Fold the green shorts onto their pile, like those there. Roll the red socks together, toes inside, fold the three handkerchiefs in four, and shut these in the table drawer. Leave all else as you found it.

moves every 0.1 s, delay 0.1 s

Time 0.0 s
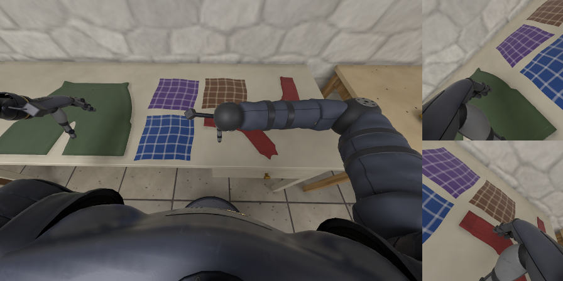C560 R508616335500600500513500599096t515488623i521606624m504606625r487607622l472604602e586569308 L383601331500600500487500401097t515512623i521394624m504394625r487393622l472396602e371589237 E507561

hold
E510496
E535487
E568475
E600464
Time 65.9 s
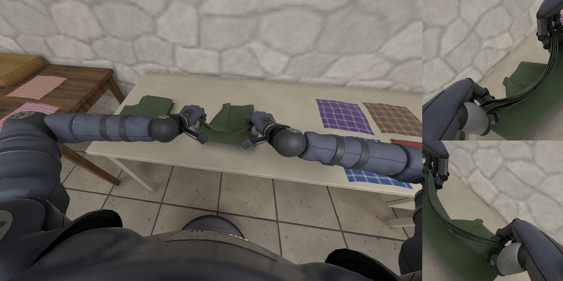C554 R537608348495594533485466593000t516543622i521559625m504557625r487554622l473556609e619564280 L488608355515594531459534415002t517457622i521440625m504441625r488445622l472443609e390565312 E508555

R505497533494499499500l500499500e491489514 L504497534494501503500t503474486i499518492m500509496r500501500
R505500534494500499500m500491496l500499500e491491514 L504500534494501503500
R504503534494499499500t503524488i498482493m500492497e489492515 L505503533494501503500i499519492m500510496l500501500
R504506533494499499500t503526486i498481492m500491496r500499500 L505505533495501503500
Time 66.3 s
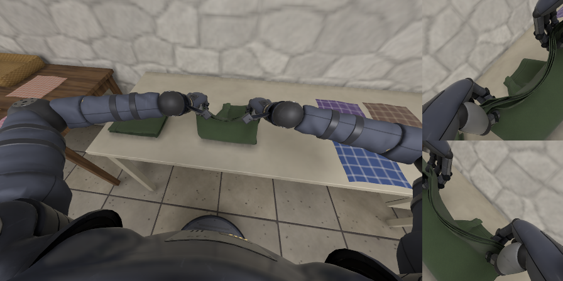C554 R539607362496597524483476596000t516543622i521559625m504557625r487553622l472555609e615560286 L490607370510597521457524413001t517457622i523441625m504441625r488446622l472444609e397560317 E508555

R505508533494500499500t503527485i499480492l500499500 L504507533495501502500t502474486
R505509532494500499500m500491496 L504509532495500502500r500501500
R504510532494499498500 L504511532495500503500t502473486e523496513
R504512531495499498500 L505512531495501503500l500501500e525497513
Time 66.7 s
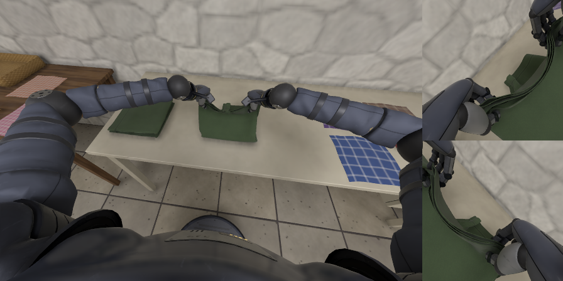C554 R542611376497599514482486597000t516543622i521559626m504557625r487552622l472554609e607559294 L492611383507599513455514412001t518457622i523441625m504442625r488447622l472444609e406559322 E508555

R504514530495500499500t503528485i499480491m501490496r500499499 L504514531495501503500e526500512
R504517528495500499500 L504517529496500502500e525504510
R503519527496499499500 L504519527497500502500
R503522525496499499500i496480492l500499500 L503522524496501502500
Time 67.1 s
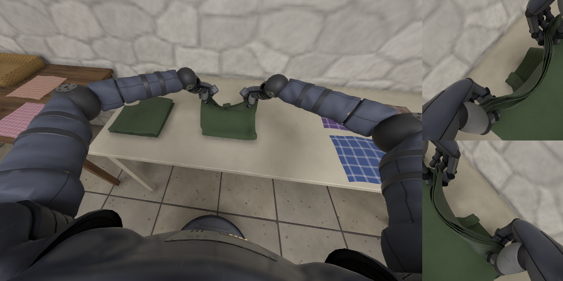C554 R543618389499600505481494598000t517543622i524558625m504556625r487551621l472554609e598560301 L494618396503600505454506412000t518456622i523440625m504441625r488447622l472445609e417560327 E508555

R503524524496499499500 L503524523496501502500
R503526521496500499500 L502526521497500502500
R503527519497500499500r500499500 L502527519497500502500m501510496
R503529516497500499500t505527485i500479491 L502529517497500502500
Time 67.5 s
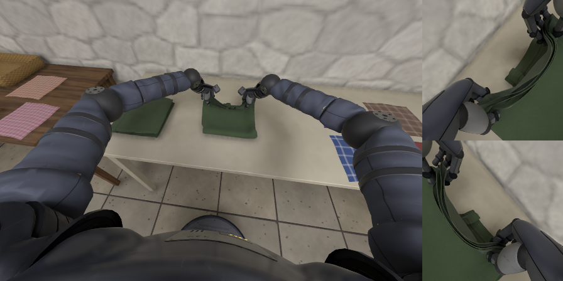C554 R545629399500600499480501598000t514545622i519558626m504556625r487551621l472553609e585566306 L495629406500600499453499412000t518456622i523440625m504442625r488447622l472445609e430566329 E508555

R503528514497500499500 L502528514498500502500i497520492
R502518508 L501518508499500501500m500510495
R501505502500501499500 Lt501476488i496518493m500509496
Rt506524488i503481492 Lt499483493i496514495m500507497r500501500
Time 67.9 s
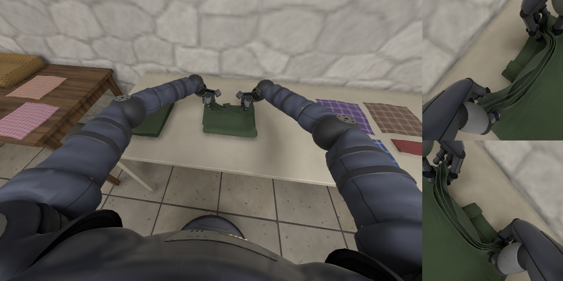C554 R545638403500600495479505598000t513545622i517558626m504556625r487551621l472553609e576571308 L496638410498600495452495412000t519456622i524440626m504443625r488447622l472445609e439571328 E508555

Rt505517493i503485495m501494497 Lt498491497i498511497m500503499
Rt503510496i501489496m501495498 Ll500501500
R500501501 Lt499490496i499512496m500504499
Lr500501500
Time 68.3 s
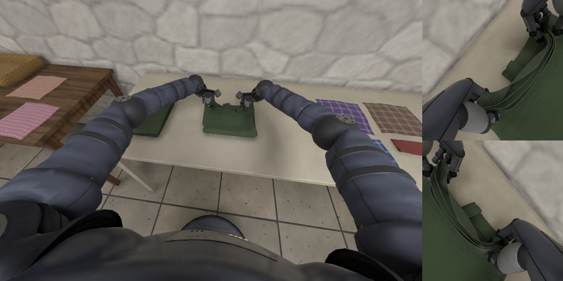C554 R546638403501600495480505598000t515544622i521558626m504556625r487551621l472553609e577571309 L496638410498600496453495412000t518456623i522440626m504444625r488448622l472446609e439571329 E508555

Rt502511496
hold
hold
hold
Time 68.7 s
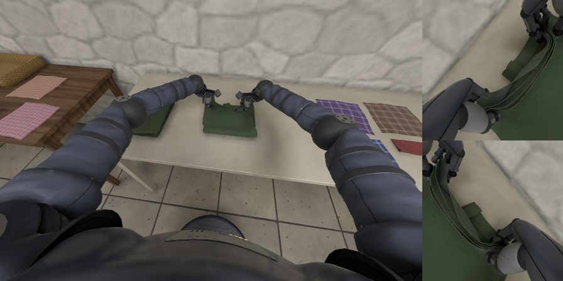C554 R545638403501600495480505598000t515544622i521558626m504556626r487551621l472553609e576571309 L496638410498600496453495412000t517456623i521440626m503445625r488449622l472446609e439571329 E508555

R500499501501500500500m500495498 L499500501501500500500
R501499503502500501500t501506498i500492497m500497498r500502500l500502500 L500499503502499499500t499494498i500509497m501501499r499498500l500498500
R501499503503500501500t501496501i500498499m500502499r500507501l500506500 L500499503502499499500t498504500i500503498m501497499r499493500l500494500
R501500503503501500500t500491502i500501500m500504500r500508500l500507500 L500500503502500499500t498509501i500500499m500496500r500492500l500494500
R501500503503501500500t500485502i500506500m500508500r500511500l500509500 L500500503503500499500t498514502i499495500m500491501r500489500l500492500
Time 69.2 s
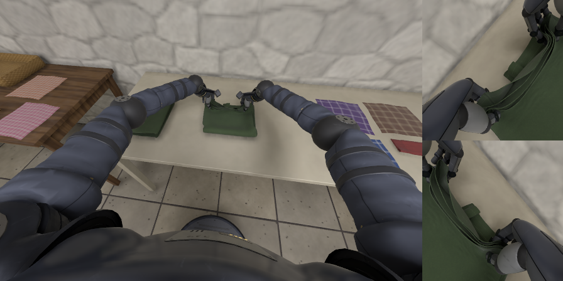C554 R546638404500600498480502598002t515541623i521558626m504557625r487555622l472557609e577571308 L496638412499600498453498412003t517459623i521441625m504443624r487444622l472443609e438571329 E508555

R500500503503500501500t500490501i500504500m500504500r500505500 L500500504503499499500t498511501i499495500m500495501r500494500l500494500
R500499503502500501500t500490500i500508500m500507500r500509500l500508500 L501500503502499498500t499510500i500493500m500493500r500492500l500491500
R500499503502501501500t500498500i500502500m500502500r500503500l500504500 L501499503502500498500t500503500i500498500m500498500r500497500l500495500
R500499503503501500500t500494500i500507500m500507500r500508500l500509500e501498500 L501499503503500499500t500506500i500494500m500493500r500493500l500492500
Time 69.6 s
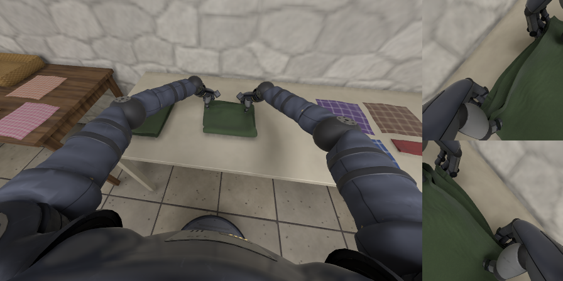C554 R546638406499600502481498598023t515528624i521565626m504565625r487565622l472566609e577571308 L496638413501600502454502411024t515473624i521434625m504435625r487434622l472433609e438571328 E508555

R501500503503500500500t500498500i500503500m500503500r500503500l500504500e501497500 L500500503503499499500t500503500i500497500m500496500r500496500l500496500
R500499504503500501500t500492500i500508500m500508500r500508500l500508500 L500500503503499499500t500507500i500493500m500493500r500493500l500493500
R500500503503501501500t500497500i500502500m500502500r500502500l500502500 L500499503503500499500t500503500i500497500m500497500r500497500l501497500
R500500503503501500500t500492500i500507500m500508500r500507500l500508500 L501499503502500499500t500507500i500493500m500493500r500493500l501493500
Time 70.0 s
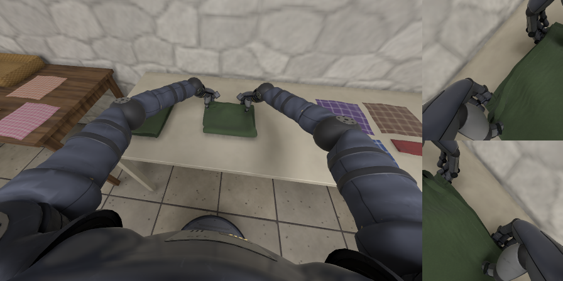C554 R546638408499600507482493598035t515522625i521572626m504572625r487572622l472574609e578571308 L496638415503600506455507411035t515478624i521428625m504428625r487428622l472426609e437572328 E508555

R501500503503500500500t500497500i500502500m500502500r500502500l500503500 L501499503502499498500t500503500i500497500m500497500r500497500l500497500
R500499503503500501500t500492500i500508500m500508500r500508500l501507500 L501499503503499498500t500508500i500493500m500493500r500493500l500494500
R501499503503501501500t500497500i500502500m500502500r501503500l500502500 L500500503503500499500t500503500i500497500m500497500r500497500l500497500
R501499503t500492500i500508500m500508500r501508500l500508500 L500499503502500499500t500508500i500492500m500493500r500493500l500493500
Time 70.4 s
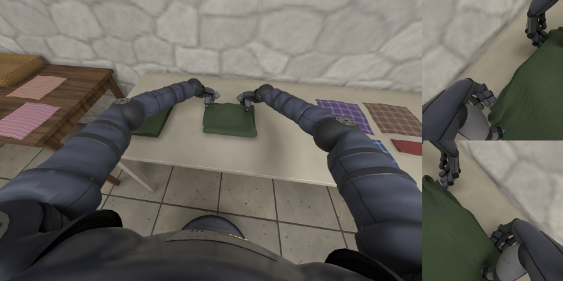C554 R546638409498599511483489598048t515516625i521578626m504578625r487578622l472581610e578572308 L497638417505599510456511411048t515485624i521422625m504422626r487421622l472420609e437573328 E508555

R501500504503500500500t500497500i500502500m500502500r500502500l500502500 L500499504503499499500t500503500i500497500m500497500r500497500l500497500
R501499506505501501500t500494500i500506500m500506500r500505500l501504500 L501498507504499498500t501505500i500495500m500495500r500495500l500496500
R501498508506502501500t500497500i500503500m500503500 L501498509505499497500l500497500
R502496510507502501500t500496500i500504500m500504500r500504500l500504499 L501497510506498497500t500504500i500497500m500497500r500497500l501499500
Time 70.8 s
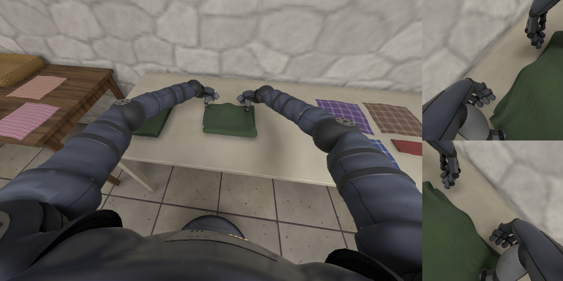C554 R547637412497599517484483597059t515510625i521584626m504584625r488584622l473586610e578573307 L497637419507599515457517411059t515490624i521416626m504416625r487416622l472414609e438573328 E508555

R502496511507501501500t500497500i500503500m500503500r500503500l500503499 L501497510507498497500t500503500i500497500m500497500r500497500l500497500
R502496510507501501500 L501497510507499497500l500498500
R501497509506501501500 L501497509506499498500l500498500e503499500
R501498506504501501500r500501500 L501498506504499499500
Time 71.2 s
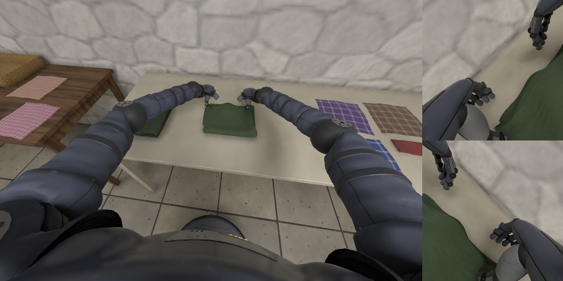C554 R548636417496596527486473595065t515507625i521587626m504587625r488587622l473590609e576574308 L498636424511596525460527413066t515493624i521413626m504413625r487412622l472410609e439574328 E508555

hold
hold
hold
R499487492498500499500t500499500m500501500r500501500 L498487491498500500500t500501500i500499500m500499500r500499500l500499500
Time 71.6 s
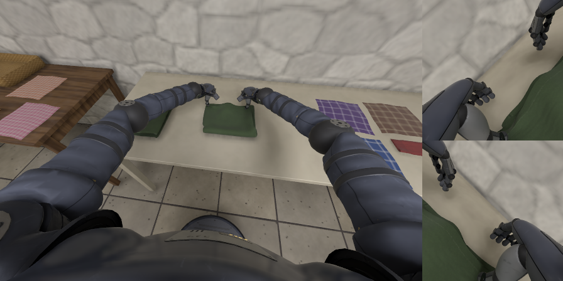C554 R548635418496596529487471595066t515506625i521587626m504587625r488588622l473590609e576574308 L498635425512596527461529413066t515493624i521413626m504413625r487412622l473411609e439574328 E508555

R498475482497499499500i500501500l500501500 L497475482497501501500
R498475474496499499500 L496474475496501502500t500501500
R497484468495499500500e532487489 L497483468496502502500t500501500l500499500
R499491466495498500500e530489488 L498491466496502502500
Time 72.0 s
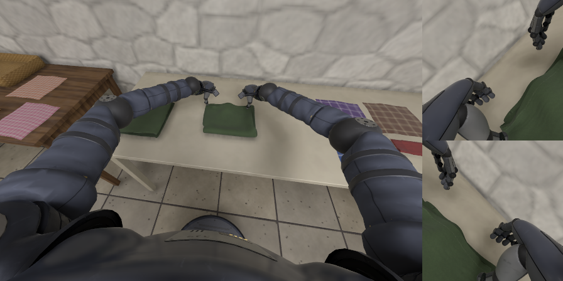C554 R547626408497597524486476596067t515506625i521588626m504588625r488589622l473591609e590568304 L497626415510597522459524412068t515494624i521412626m504412625r487412622l472410609e426569328 E508555

R501496465495498499500e529493485 L499496465496501502500
R502498464496499499500e527496484 L500497464496501502500
R502498463496499500500e525497484 L501498464496501502500
R503498463496499500500e523497484 L501498464496501501500
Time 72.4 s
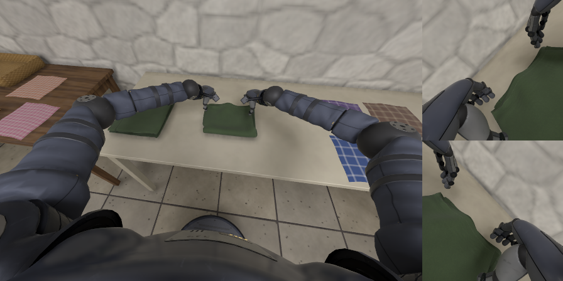C554 R547625392497598518484482597067t515506625i521588626m504588625r488589622l473591609e602566297 L496625399507598517457519412068t515494624i521412626m504412625r487411622l473410609e416568325 E508555

R503499464496499499500e521495485 L500499464496502501500
R501499464495498499500 L499499464496502502500
R499500465495498499500 L499500465495501502500e488495496
R498506467495499499500 L498506467495501502500
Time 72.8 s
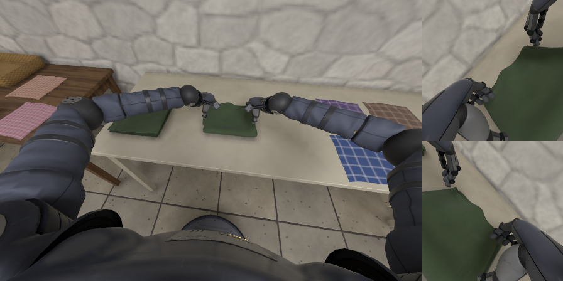C554 R548624376498599512482488597067t515506625i521588626m504588625r488589622l473591609e610564290 L496624383505599511455512412068t515494624i521412626m504412625r487411622l473410609e409566323 E508555

R497514469495499500500 L497514469496501502500
R496522474496499500500 L497523473496501502500
R497527479497499499500 L497527480497501501500
R498528488498499499500 L498527489498501501500
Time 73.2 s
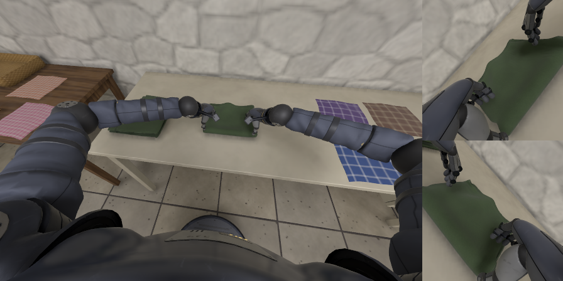C554 R546633364499600507480493598067t515506625i521588626m504588625r488589622l473591609e613568286 L494633372503600506453507412068t515494624i521412626m504412625r487411622l473410609e406570320 E508555

R499524496 L500523496
R500518500 L501518500e503507499
R500513500 L500514500e503504500
R500509500 L500509500
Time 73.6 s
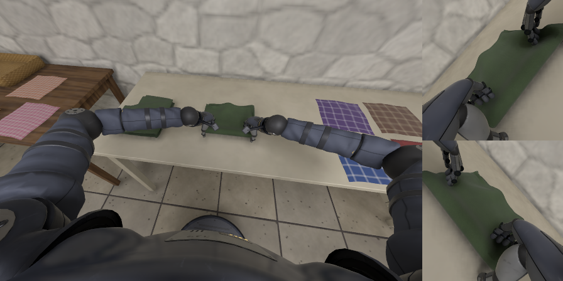C554 R546641363499600506480494598067t515506625i521588626m504588625r488589622l473591609e611573286 L494642371502600505453506412068t515494624i521412626m504412625r487411622l473410609e407574320 E508555

R500506500 L500506500
R500504500i500500499
hold
hold
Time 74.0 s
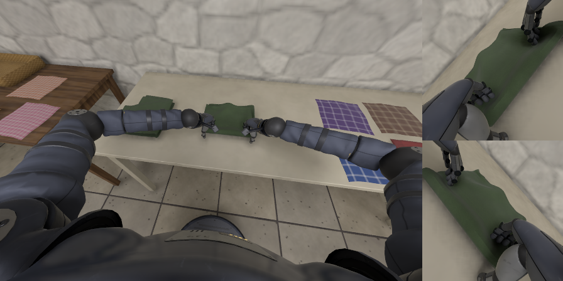C554 R546643363499600507480493598067t515506625i521588625m504588625r488589622l473591609e611574286 L494643371503600506453506412068t515494624i521412626m504412625r487411622l473410609e408575320 E508555

Rm500501500
Rt500502500i500498500m500498500r500498500l500498500 Lt500498500i500502500m500502500r500502500l500501500
R500502501501500501500t501505500i500495500r500493500l500493500 L500502501501500499500t500494500r500506500l500505500
R500502502502500501500t500502500m500497501r500497500l500497500 L500502502502500498500t500497500i500503500m500503500r500503500l500501500
R500502502502500501500t500501500i500497501m500499501r500495500l500497500 L501501502502500499500t500494500i500504500r500505500l499502499
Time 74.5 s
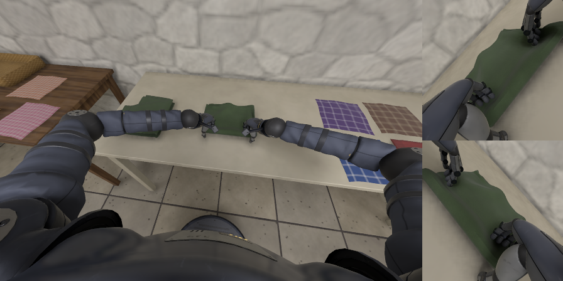C554 R546643364498600509480491598061t515509625i521585625m504585625r488585622l473585609e611574286 L494643371504600508453509412062t515491624i521414625m504414625r487416622l474417611e407576319 E508555

R500502502t501510499i500493500m500497500r500495500l500496500 L501501502t501484499i500509500m500505500r500504500l499501498
R500502502500500500500t500502500i500496500m500497500r500497500l500498500 L501501503501500500500t500499500i500501500m500501500l499499499
R499501503500500500500t500504500i500495500m500495500r500496500l500497500 L501501503t500491499i500507500m500505500r500505500l500503499
R499501503t500505500m500498500r500495500l500496500 L501501502t499503500i500503500m500503500r500502500l500502500
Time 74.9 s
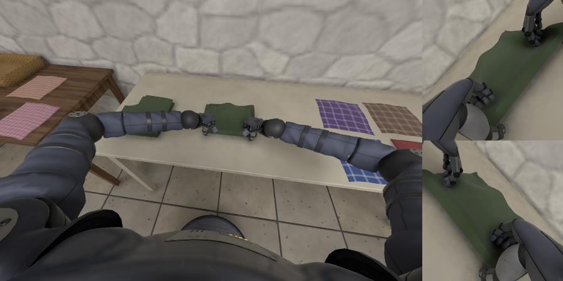C554 R546643365498599511480489597053t515513625i521580625m504581625r488580622l473582609e611575286 L495643372505599510453511413050t515483624i521419625m504418625r487420622l472417609e407576319 E508555

R500502502501500500500t501515498i500493499m500497499 L501501503501500499500t500496500m500501500r500503500l500504500
R500502502t499500500i500499500m500499500r500497500l500497500e499498502 L501501503t501486498i500508499m500504499r500504500l500504500
R499501502501500500500t500510498i499492499m500495500r500494500l500495500 L501501502501500500500t500498500i500505500m500505500r500505500l500504500
R499501503t501521494i499485498m500492499l500495500 L502501502501500500500i500505500l500503500
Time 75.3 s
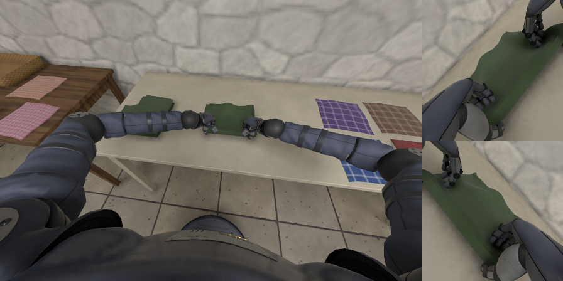C554 R545643366498599513480487597040t515521624i521576625m504577625r488575622l473577609e611575286 L496643373506599511453513413035t516474623i521425625m504423625r487425622l473423609e408577319 E508555

R499502503501500501500t503533489i499481496m500490498r500495500l500496500 L501501502501500499500t499503501i500504500m500504501r500504500l500504500
R500501503501500501500t503526491i500483496m500490498r500495500l500496500 L501501503501500499500i500504500m500505500
R501501502502500500500i500486497m500491499r500494500l500494500 L501501503502500499500t500497500i500505500m500505500r500504500l500505500
R500502502502500500500t501509497m500493499r500493500l500493500 L501501502502500499500t500497500i500505500m500505500
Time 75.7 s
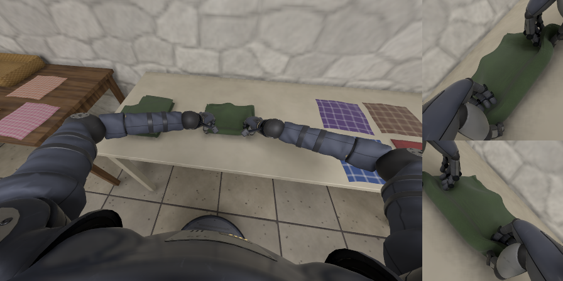C554 R545642367497599515480485597006t517544618i521564624m504567623r488569622l472570609e611575286 L496643374507599513453515413034t515477624i521429625m504428625r487429622l472427609e408578319 E508555

R500502502502500501500t500508497m500494499r500493500l500494500 L501501502502500499500t501487497i500506499m500503499r500504500l500504500
R500502503502500501500t500508498m501494500r500494499l500495500 L502501503502500499500t502474492i500513497m500506498r500504500l500504500
R500502503502500501500t500510497i500488497r500495499 L502501503503500499500t503466487i499518494m500509497r500504500
R500502503503501500500t500512496i500487497m500494499r500496499l500498500 L501501503503500498500t503475490m500508498r500503500l500503500
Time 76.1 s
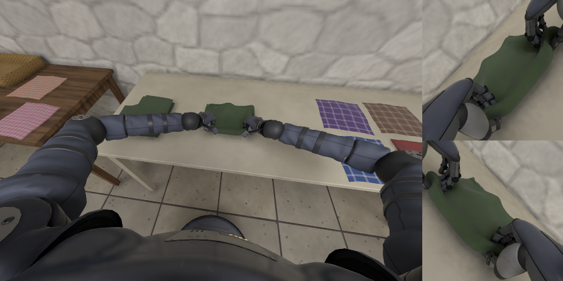C554 R545643368496598518480482596006t517543620i521563624m504564624r488564622l472564609e611576285 L497643375509598516453518414011t516460620i521436624m504434624r487434622l472432609e408579318 E508555

R500502502504501500500t501516493i499485495m500493498r500496500l500497500 L500501502503500498500i499514495m500507498r500504500l500504500
R500502502505500501500t501519491i499483494m500492497r500495500 L500501502504499498500t502483492i500515495m501508498r500504500l500504500
R500503503505500502500t501520491i499482494m500492497l500497500 L501501503505500498500t502482492i500516495l500503500
R501502503503500501500t501521490i499482493m500492497r500496499 L501501503503500498500t502482491i499517495m501508498r500502500l500502500
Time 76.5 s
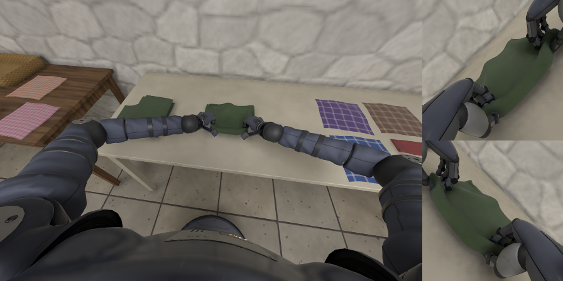C554 R544642370494597525480474595004t518543620i521562625m504562624r487561623l472560609e611580283 L497643377512597523454526415005t517456620i521437624m504436624r487439622l472437609e407582317 E508555

R501501503i499481493m501491497r500496499 L500500503t502481491r500502500l500502500
R501501503t501522489i499480492l500499500 L500500503i499518494m500509497r500503500l500502500
R501501503m501491496r501496499l500499500 Lt502480490i500518494m500510497l500502500
Rm500491496l500499500 Lt503479490i500519494r500502500l500502500
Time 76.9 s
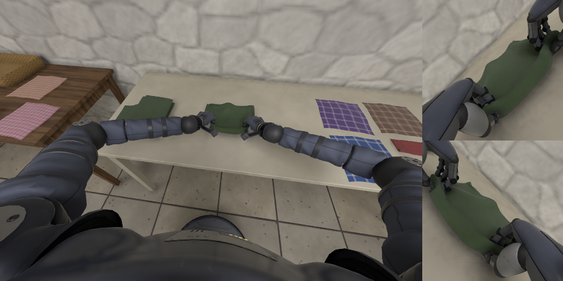C554 R545642370494596526480473594004t518543621i520562626m504561625r487559623l472559609e611580283 L497642377513596524454527415004t516456620i520438625m504438625r487441622l472439609e407582316 E508555

Lr500502500
Lt502478489i499519493m500510496l500502500
Lt502477489r500502500
Ri500479492r500496499 Lt502477488i499520492l501502500
L500501501t503476488m501510496r500502499
Rl500499500
Rt501523489
Lm501511496
R501499502m501491497 L500499501
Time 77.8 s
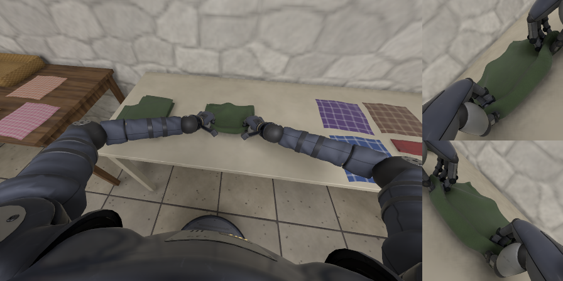C554 R545642370494596526480473594003t518543621i521563626m504561625r487559623l472557609e611580283 L497642377513596524454527415004t517457621i520438625m504439626r487444622l473443609e407582317 E508555

R501487505m501490496 L501487504
R501473508t501523488r500496499 L501473508i500521492m500511495r500502500l500501500e500482508
R501466509i498478492l500499500 L501465509e499477509
R501465508 L501464508t502475487e499477508
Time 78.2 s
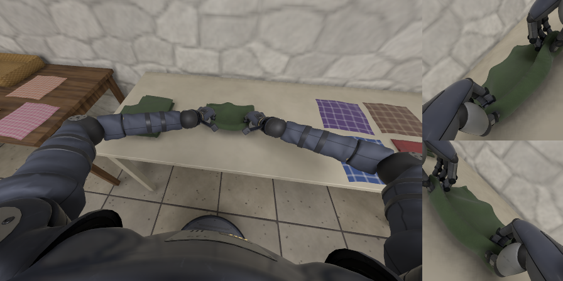C554 R545633373494596526480473594003t518544621i521563626m504560625r487557622l472557609e612574285 L498633380513596524454527415003t518457621i523438626m504440626r487445622l473444609e406576318 E508555

R501465508i499477491 L501465508
R501464508t501524488m500491496r501497499 L501465508
R502465508e502479505 L501465508l500501500
R500465507e500479506 L500465508m501510496
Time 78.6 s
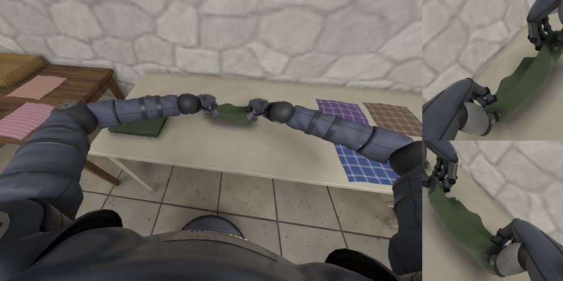C554 R546618376494596526480473594003t518543621i519563626m504559625r488556622l472556609e613566287 L498618383513596524454527415002t518456621i524438626m504440625r487446622l473444609e406567321 E508555

R495463504500502500500i501477491m501490496l501499500e498480507 L496463504500502501500
R490462500500504500500e496482508 L491462500500505501500
R488461497499505500500e494483509 L488461497500506500500t501475487i496521492r500501500
R487461497499506500500t501525487r500497499e492482510 L487461497499505500500
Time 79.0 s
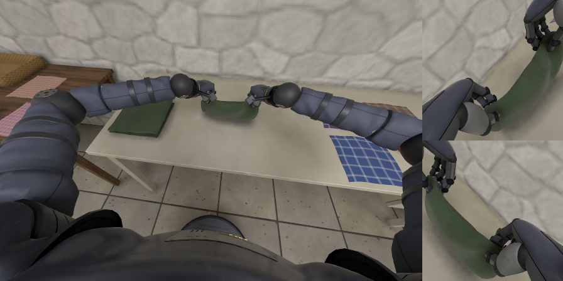C554 R542602377495597525485474595003t518543621i521563626m504559625r488556622l473555609e611558290 L495602384513596523449526418002t518456621i522438626m504441626r487446622l473445609e402558321 E508555

R487461497499505500500e490481511 L488461498499505501500i497522492
R489464498499504500500e492481509 L489464498499505501500i500523491m501510495
R494478499500503500500e494489506 L493478498t502475486l500501500
R498492499 L498492499500501500500t501474486r500501500
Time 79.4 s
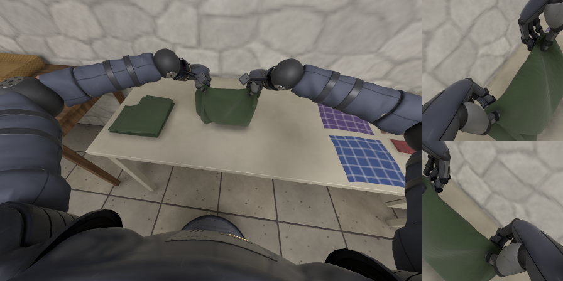C554 R538588376497597525491475596003t518543621i521563626m504559625r487556622l473555609e608551294 L491588383514597521444525421001t519456622i524438626m504442625r487447622l473445609e398550319 E508555

Lm500509496
Lm500509496
L500500500
hold
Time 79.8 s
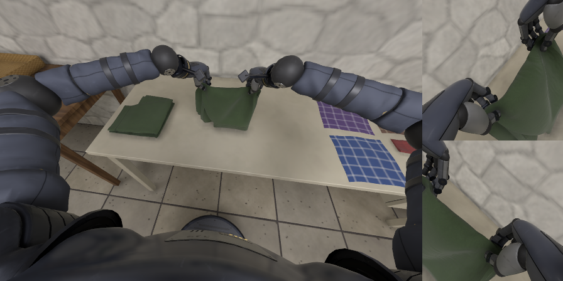C554 R538588376497597525491475596003t518543621i521563626m504559625r487556622l473555609e608551294 L491588383514597521444525421000t519456622i525439626m504444625r487448622l473446609e397550318 E508555

hold
Ri499476491
R500500500
hold
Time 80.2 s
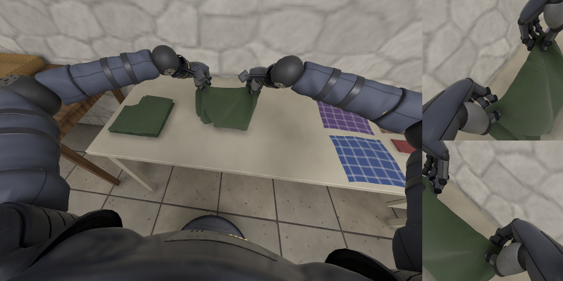C554 R538588376497597525492475596003t520543622i524562627m504559625r487556622l473555609e608551294 L491588383514597521444525421000t519456622i525439626m504444625r487448622l473446609e397550319 E508555

Rr500497499l500499500
Rt500526486m500490495
hold
hold
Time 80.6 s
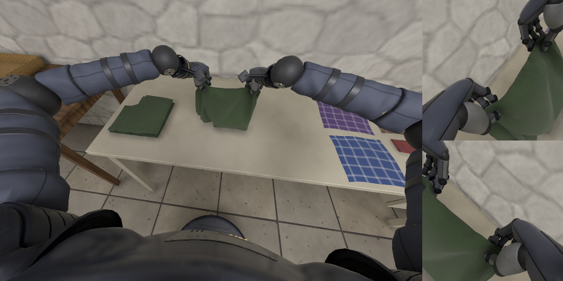C554 R538588376497597525492475596003t520543622i524562627m504559625r487555622l473554609e608551294 L491588383514597521444525421000t519456622i525439626m504444625r487448622l473446609e398550319 E508555

hold
hold
hold
hold
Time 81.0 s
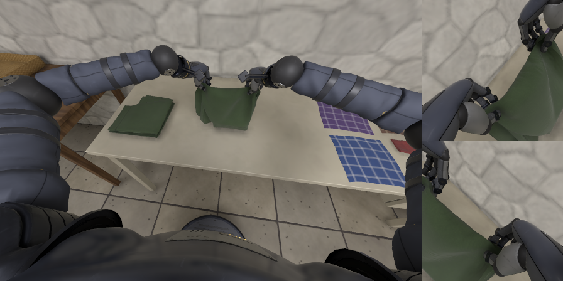C554 R538588376497597525492475596003t520543622i524562627m504559625r487555622l473554609e608551294 L491588383514597521444525421000t519456622i525439626m504444625r487448622l473446609e398550319 E508555

hold
hold
hold
hold
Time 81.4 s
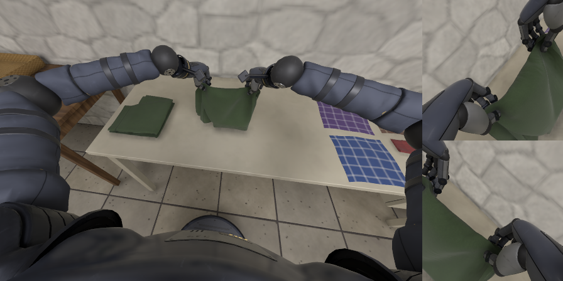C554 R538588376497597525491475596003t520543622i524562627m504559625r487555622l473554609e608551294 L491588383514597521444525421000t519456622i525439626m504444625r487448622l473446609e397550319 E508555

hold
hold
hold
hold
hold
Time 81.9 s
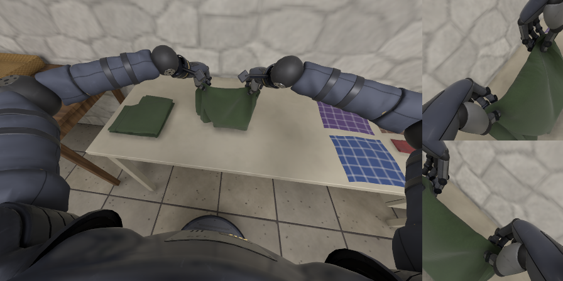C554 R538588376497597525491475596003t520543622i524562627m504559625r487555622l473554609e608551294 L491588383514597521444525421000t519456622i525439626m504444625r487448622l473446609e397550319 E508555

hold
R498498498 L498498500500501500500
R490490492500503500500 L492490501500504501500
R481481486499506500500 L484481502500508501500
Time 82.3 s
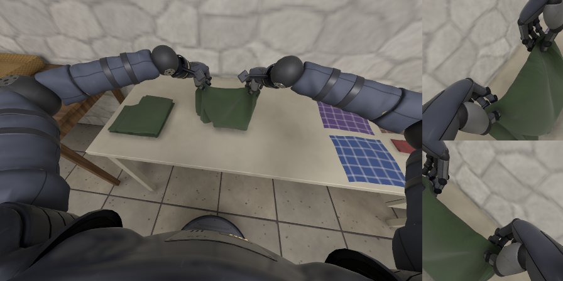C554 R537587376497597525492475597003t520542622i524562627m504559625r487555622l473554609e607550294 L490587383514597520443525422000t519456622i525439626m504444625r487448622l473446609e396549318 E508555

R475476483499508500500 L481476502499509501500
R474475482500508499500 L480476503499509501500
R475477482500508499500t500527486 L481477503499509501500
R476478483499508500500 L482479503499509501500
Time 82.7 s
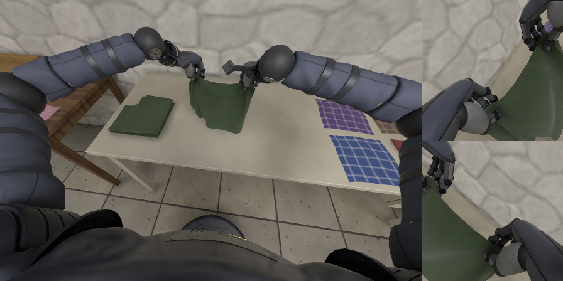C554 R527577369500597525503475597003t520542622i524562627m504559625r487555622l473554609e599545301 L482578385515597518433523430000t519456622i525439626m504444624r487448622l473446609e392545315 E508555

R475483484499508500500e474484514 L484483502499510501500
R473490483499507500500m501490496r501497499e473485513 L484489502499510501500
R472495483499507500500e471491513 L484495502499509501500
R473498484499508500500e469495513 L484499502499509502500
